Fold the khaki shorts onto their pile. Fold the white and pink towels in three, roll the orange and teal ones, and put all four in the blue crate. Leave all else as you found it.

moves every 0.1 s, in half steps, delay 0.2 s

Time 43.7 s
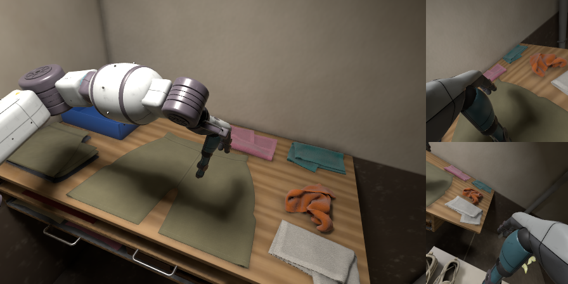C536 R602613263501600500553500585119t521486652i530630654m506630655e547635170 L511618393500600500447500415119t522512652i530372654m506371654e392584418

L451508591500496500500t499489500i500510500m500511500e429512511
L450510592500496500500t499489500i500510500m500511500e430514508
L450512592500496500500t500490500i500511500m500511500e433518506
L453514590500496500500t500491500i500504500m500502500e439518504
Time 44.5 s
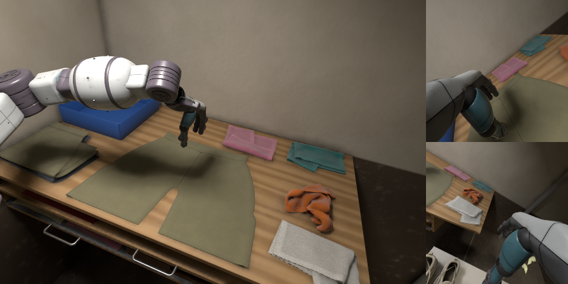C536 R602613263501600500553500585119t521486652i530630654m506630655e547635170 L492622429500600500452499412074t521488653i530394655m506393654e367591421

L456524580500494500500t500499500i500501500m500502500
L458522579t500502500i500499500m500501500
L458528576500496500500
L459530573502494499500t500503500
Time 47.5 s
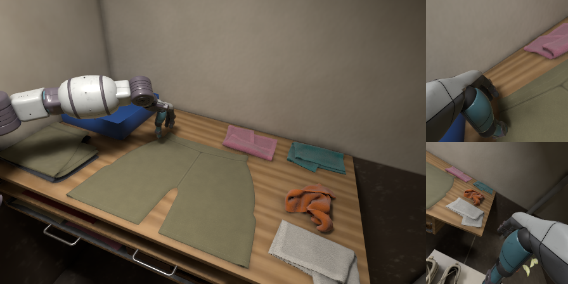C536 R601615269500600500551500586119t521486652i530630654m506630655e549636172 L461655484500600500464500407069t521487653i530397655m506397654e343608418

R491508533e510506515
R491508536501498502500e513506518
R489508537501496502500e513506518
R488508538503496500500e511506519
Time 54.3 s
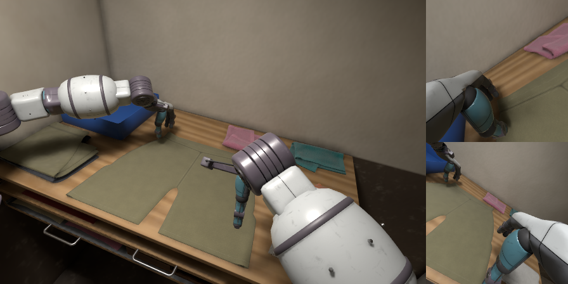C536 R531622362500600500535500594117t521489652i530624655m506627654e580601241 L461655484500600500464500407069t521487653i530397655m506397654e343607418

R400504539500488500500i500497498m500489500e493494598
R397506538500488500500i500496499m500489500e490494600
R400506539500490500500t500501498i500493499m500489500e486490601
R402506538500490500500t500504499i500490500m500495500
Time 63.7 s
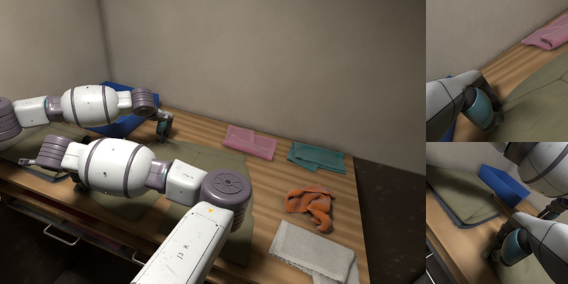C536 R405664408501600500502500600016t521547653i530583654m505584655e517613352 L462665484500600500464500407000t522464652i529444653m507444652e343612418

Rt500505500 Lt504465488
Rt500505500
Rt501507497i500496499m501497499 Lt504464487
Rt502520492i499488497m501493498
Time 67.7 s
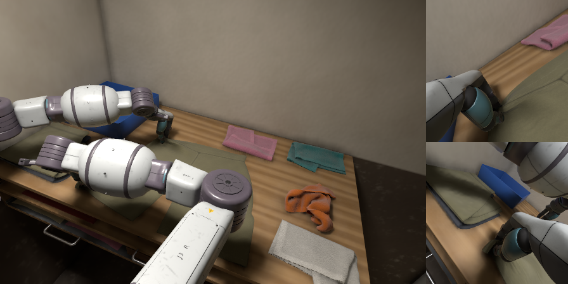C536 R405665408501600501502499600000t521559651i530579654m506580654e517614352 L462665484500600500464500407000t522464653i529444653m508444652e343612418

R505466497500502503500 L508474497502500503500
R507462495501504504500 L508468497502500503500
R507458495 L510468497501502504500
R507460495501504502500e506478498 L509472499501502504500
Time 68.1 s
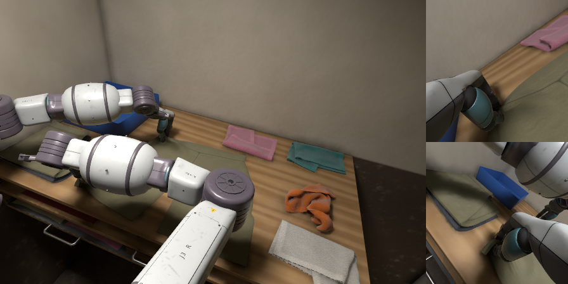C536 R406661408499600501503499600000t522559651i530579654m506579654e518612351 L462663484499600500463500407000t522464653i529444653m508444652e344610419

R506464498501504502500e506478498 L507472500
R503470498500502503500e508484497 L504474499501500502500
R503480498500502503500 L504480499
R502486499 L506488501501502502500
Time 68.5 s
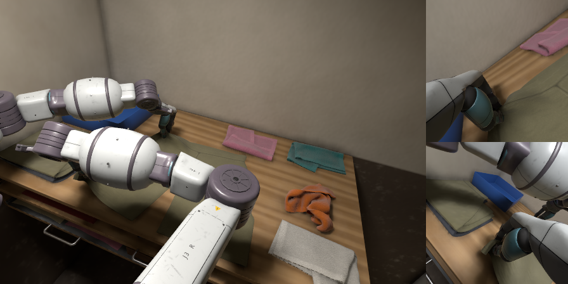C536 R408652407497600502507498600000t522559651i530579654m506580654e520608350 L464656483496600501462500407000t522464653i529444653m508444652e346608419

hold
R500498500
hold
hold
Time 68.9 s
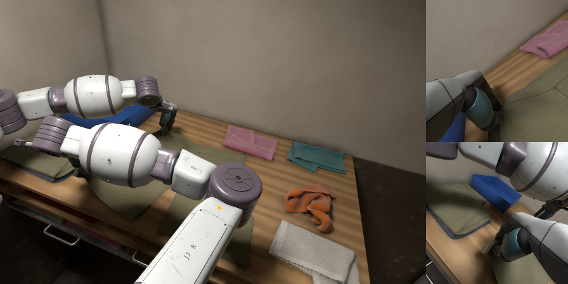C536 R408649407495600502508498600000t522559651i530579654m506580654e520607350 L465654483495600502462500408000t522464653i529444653m508444652e347606419

hold
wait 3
R502494499501500502500 L500494500
R508484497501502504500 L504488499501500502500
R515470494503504508500 L509478499503500505500
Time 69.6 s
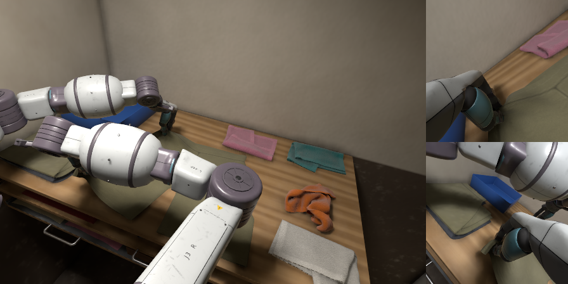C536 R408649407495600502508498600000t522559651i530579654m506580654e520607350 L465654483495600502462499408000t522464653i529444653m508444652e347606419

R522458489503506510500 L514470495504500509500
R530446486504508512500e535488477 L517464493505502511500
R537442486505508514500e541486471 L521462492505502511500
R538442485505508514500e544490469 L523464491505502511500
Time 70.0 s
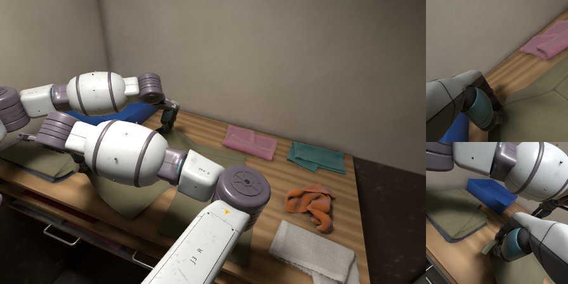C536 R411643406490599504510497599000t522559651i530579654m506580654e524607348 L466650482491600503462500408000t522464653i529444653m508444652e350605420

R540446484502508513500e540492469 L525464490504502512500
R542452483502508513500 L526470489503502510500
R544452483502508513500 L527466490504502509500
R546458482501506512500 L529472489504502509500
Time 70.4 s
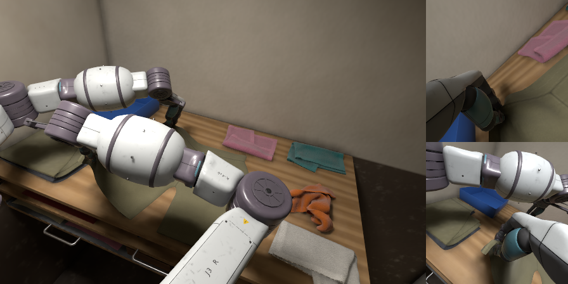C536 R419629403480598508517495598000t522559651i531579654m506580654e533605341 L471642480483598507460499408000t522464653i529444653m508444652e357600421

R548458481503506510500 L531472488504502509500e542470500
R551460479503506510500 L534472486503502510500e549472500
R557462477503506510500 L536472485501500509500e548476498
R560466477500506510500 L538480485503500508500
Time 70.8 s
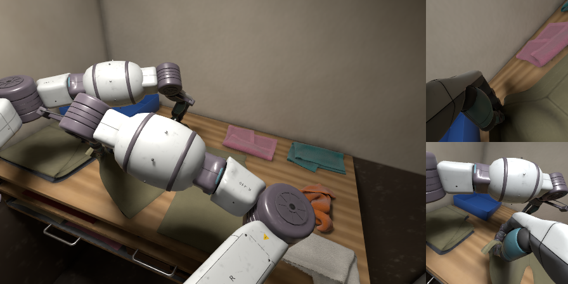C536 R427622400473596511522495597000t522559651i531579654m506580654e542605333 L476637478477597509459499409000t522464653i529444653m508444652e365595421

R560466477500506510500 L541476486505502507500
R560474474500506510500 L540484484503502508500
R561478476501506512500e547506438 L540484484503502508500
R561482476501506512500e545510436 L540488484503502508500
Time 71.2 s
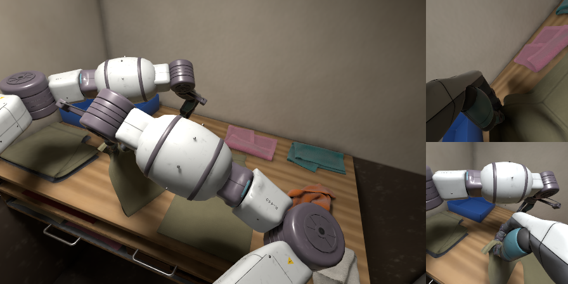C536 R441613394465593514527496596000t522559651i531579654m506580654e552605323 L485632475471595511458498409000t522464653i529444653m508444652e375591421

R563484475501506509500 L542490483503502510500
R563486475501506509500 L540488484504502509500e555480491
R565488474500506510500 L542492483503502508500e549482490
R566490473500506510500 L542494483503502508500e549488490
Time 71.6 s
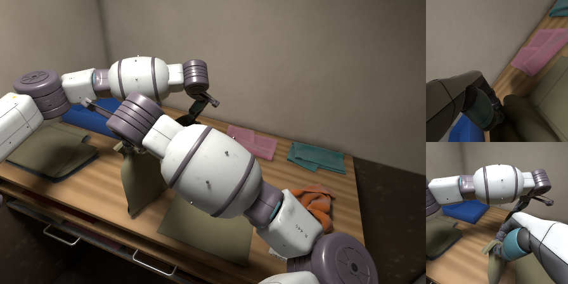C536 R454609390459590517531497595000t522560651i531579654m506580654e562608310 L493629471465593513457497410000t522464653i529444653m508444652e386589420

R565492474500506510500 L542496483503502508500e554494489
R565494474500506510500 L542494483503502508500e550492487
R565496474501504512500 L542498483503502508500e551492486
R566500473500504510500 L542498483503502508500e550494484
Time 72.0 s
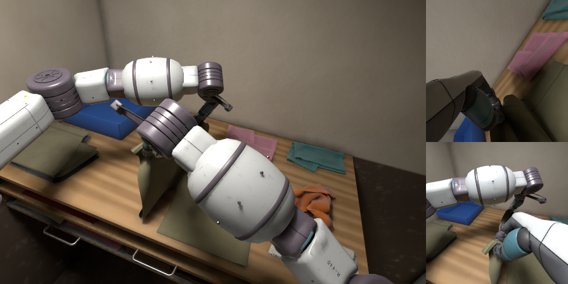C536 R467607384453586519536499593000t522560651i531579654m506580654e570612294 L501628468460590516457496410000t522464653i529444653m508444652e396586417

R566502473500506510500 L543500484503502508500e552496483
R565506474500506510500 L543504484503502508500e553498482
R565510474501506512500 L543506484503502508500e552498480
R565516474501506512500m500490496 L542510483503502508500e552500480
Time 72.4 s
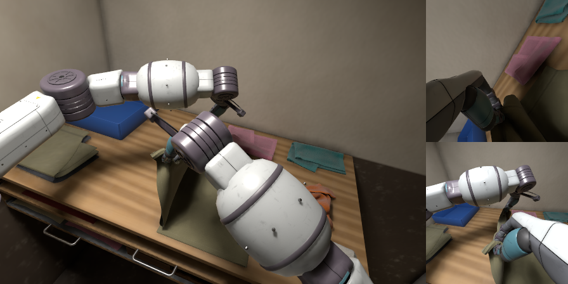C536 R481607379448583521539501592000t521560651i531578654m506580654e576616276 L510627464455588518456495410000t522464653i529444653m508444652e407585414

R565518474498506511500 L540510484503502508500e551500479
R565518474498506511500 L540512484503502508500e553500477
R562522473500504510500 L540514484501502509500
R560522474501504512500 L538514485503502508500
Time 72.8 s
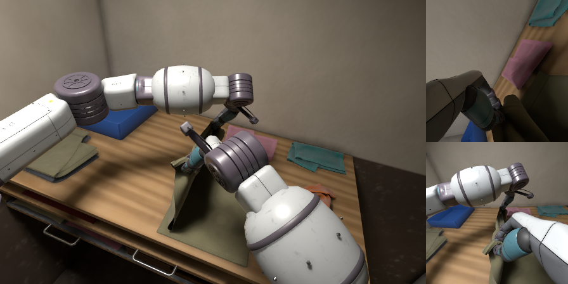C536 R493610375443579523542504591000t521560651i531578654m506580654e578619258 L517629461451585519455494411000t522464653i529444653m508444652e418585410

R560526474499506513500 L538518485504502509500
R559530476499506513500 L537518486504502509500
R559534476499506513500 L537520486503502510500
R557540477498506514500 L537524486503502510500
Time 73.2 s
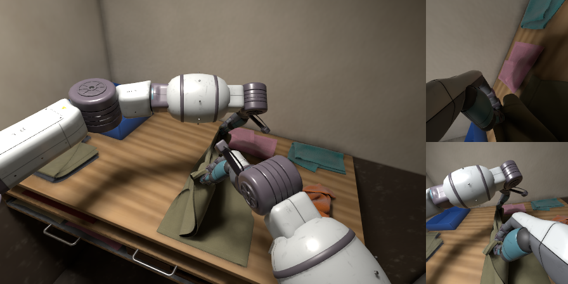C536 R505614370437574525544508589000t521560651i531578654m506581655e579621240 L525632458445581521455493411000t522464653i529444653m508444652e429586404

R555542478498506514500 L537528486504502509500
R553546477499506513500 L534530489504502509500
R549548480500506510500 L529530489
R545550480497506507500 L527530490502504503500
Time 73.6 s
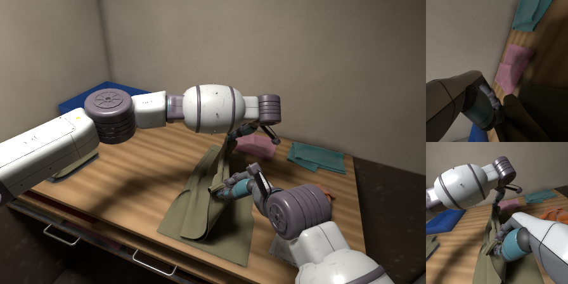C536 R518623365431567527547514587000t521560651i531578653m506581655e577621223 L534637455439576523455491411000t522464653i529444653m508444652e441590397

R541552481496506505500 L524532493501504502500e524532483
R537556483495506503500 L523534494
R534558486494504502500e493484473 L520536493500502500500
R528556488493504500500e495490479 L518534494
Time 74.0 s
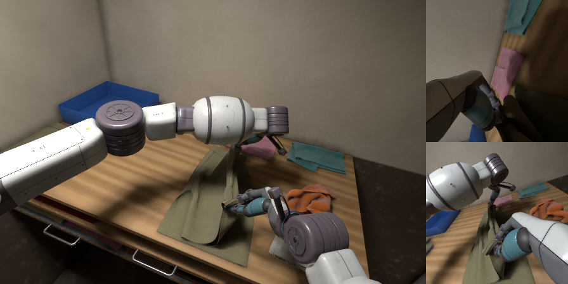C536 R526632361428564529549516586000t521560651i531578653m506582655e574619212 L539643453437574524454490412000t522464653i529444653m508444652e449595392

R524548488493504500500 L513530498500502500500
R515538490493504500500 L509522499
R508524494 L504514502500502500500
R502512496
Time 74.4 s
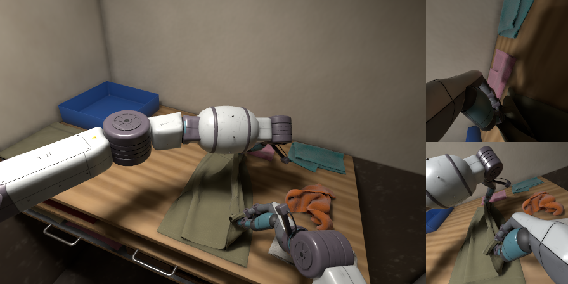C536 R533643359428564528551520584000t521560651i531578653m506582655e573618207 L543650451437574524454490412000t522464653i529444653m508444652e453600388

L498500504
R499502498
hold
R499500498
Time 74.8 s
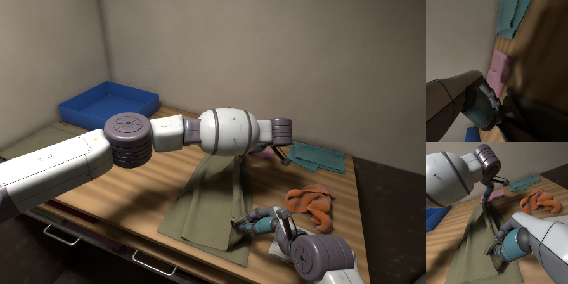C536 R534646359429564528552521583000t521560651i531578653m506582655e572618206 L544652451437574524453489412000t522464653i529444653m508444652e454601387

R496494501 L496496505
R490484503 L490492507
R477470506500498497500 L481482511500500500500
R466458511502496496500 L472476515502498499500
R457448516503494498500 L466470517
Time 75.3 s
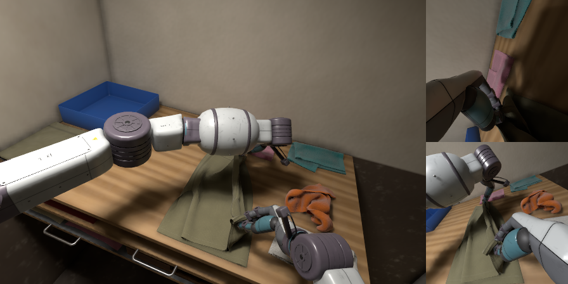C536 R533645359429564528552521583000t521560651i531578653m506582655e573618207 L543651451437574525453490412000t522464653i529444653m508444652e453600388

R451442517503494498500 L462468519502498499500
R446440521504494495500 L461468521502498499500
R446442521504494495500 L459468519502496499500
R445444522505494497500 L458470520502496499500
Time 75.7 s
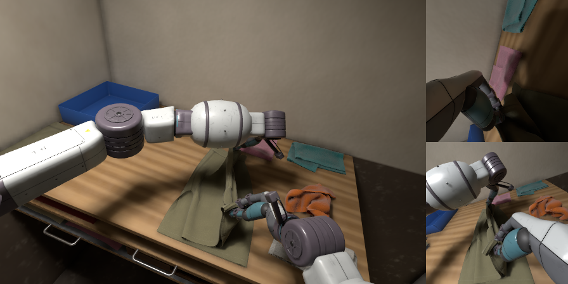C536 R525635362429565528549517585000t521560651i531578653m506582655e574620213 L537646454438574525454491411000t522464653i529444653m508444652e446597394

R445448522505494497500e512506558 L458470520
R443452523505494497500e511504564 L457474518502498499500e458478527
R440456523504494495500e510504566 L457474518502496499500
R439458524504494495500 L456476517502496499500
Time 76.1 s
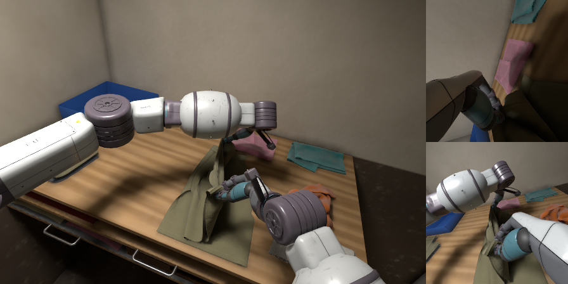C536 R514623366430566528547513588000t520561650i531578653m506577653e577622224 L529640457438574524456493410000t522464653i529444653m508444652e438594400

R439460524505496497500 L454476518502496499500
R439464524505494497500 L453478521503496498500
R436466523504494495500 L453478521
R434466525504494495500 L452480519502496499500
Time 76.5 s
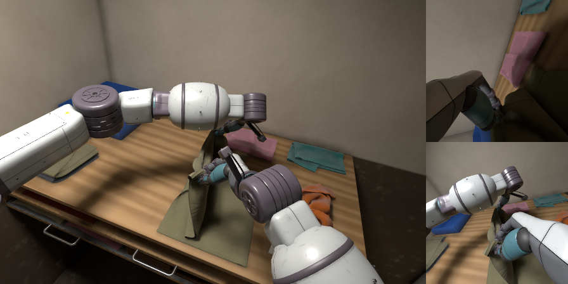C536 R502614371432568527544508590000t520561650i531578653m506577653e578624239 L520635461438574524458495409000t522464653i529444653m508444652e429591405

R432468526502494496500 L452480519502496496500e452486522
R431470527504494495500e495490587 L451480520502496496500e451484520
R431472527505496497500e490486586 L451482520500496497500e452488519
R434476525505496497500e488486577 L454484518500496497500e456490517
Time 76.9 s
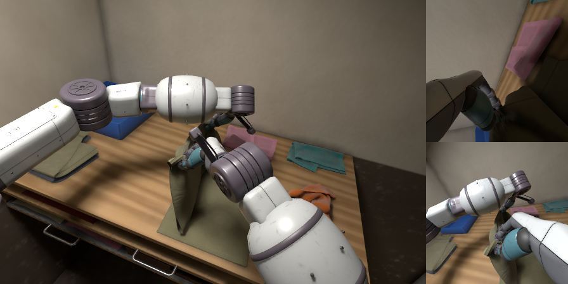C536 R488608376433569526540504592000t520561650i531578653m506577653e578624257 L510631465439575524461497408000t522464653i529444653m508444652e419588410

R443484520502496496500 L459490514500496497500
R460488513 L473490510502498499500
R476492507502498499500 L483494507502498499500
R490496503
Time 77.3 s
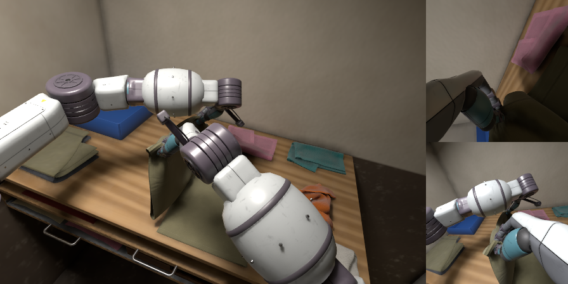C536 R476603381434570526538501593000t520561650i531578653m506577653e576621273 L502628468440576523463499407000t522464653i529444653m508444652e410586413

hold
L500500500
hold
R500500500
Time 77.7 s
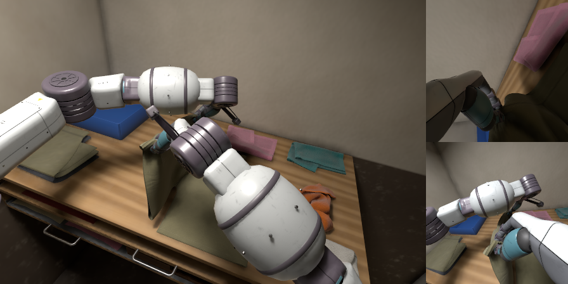C536 R471602382434571526537500593000t520561650i531578653m506577653e575621277 L499627469440577523464500407000t522464653i529444653m508444652e408586414

hold
hold
hold
hold
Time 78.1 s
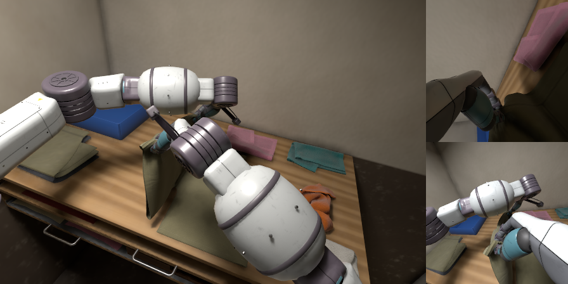C536 R471602382434571526536500593000t520561650i531578653m506577653e575621277 L498627469440577523464500407000t522464653i529444653m508444652e407586414

hold
hold
hold
hold
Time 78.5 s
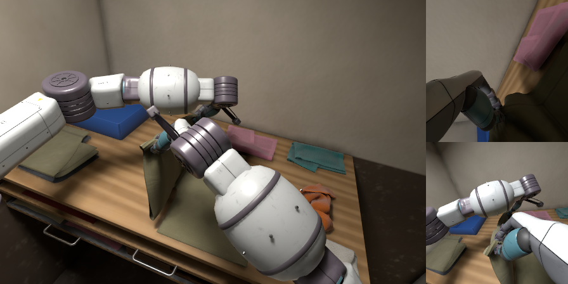C536 R471602382434571526537500593000t520561650i531578653m506577653e575621277 L498627469440577523464500407000t522464653i529444653m508444652e408586414

hold
hold
hold
hold
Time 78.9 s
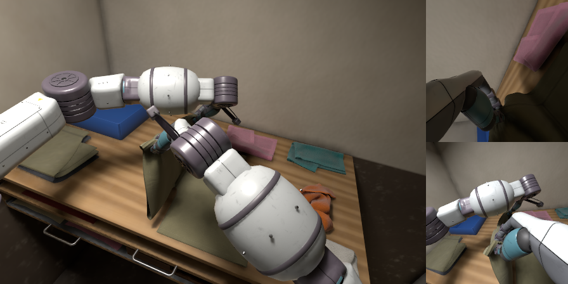C536 R471602382434571526537500593000t520561650i531578653m506577653e575621277 L498627469440577523464500407000t522464653i529444653m508444652e408586414

hold
hold
hold
hold
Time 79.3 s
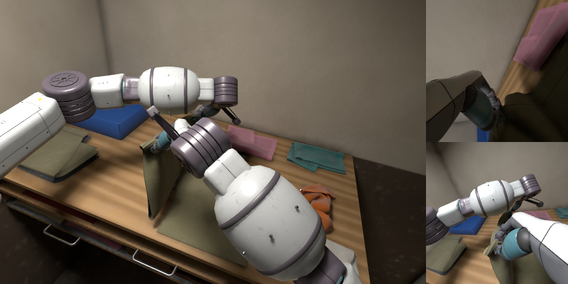C536 R471602382434571526537500593000t520561650i531578653m506577653e575621277 L498627469440577523464500407000t522464653i529444653m508444652e408586414

hold
R503502498 L506502498
R508504494501500502500 L514504495501500502500
R519508489502500503500 L525510490501500504500
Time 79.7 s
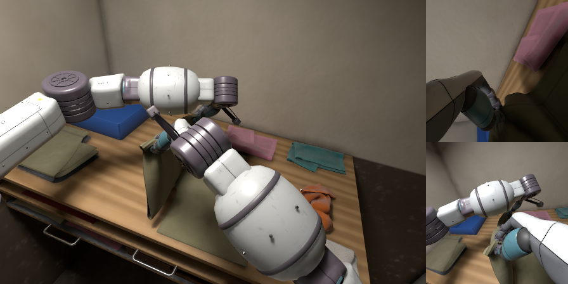C536 R471602382434571526537500593000t520561650i531578653m506577653e575621277 L498627469440577523464500407000t522464653i529444653m508444652e408586414

R528512485502500506500 L534514486502500506500
R536518482503500508500 L538518485502502506500
R539524482503500508500 L537520486503502505500
R539530482502500506500 L531522488503502505500
